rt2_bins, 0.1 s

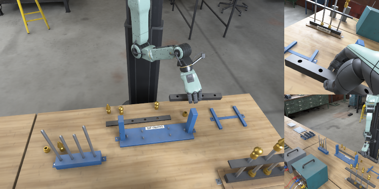R 371 349 112, -15 27 -95, 97 22 -9, 24, tips 21 33 148, 27 76 150, 5 76 150, -17 76 145. Camera 1143 149 881, -69 -9 -72, -13 99 1

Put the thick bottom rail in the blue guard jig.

0 129 109 129 126 133 128 235 128 128 128 128 128 128 128 128 128 128 128 128
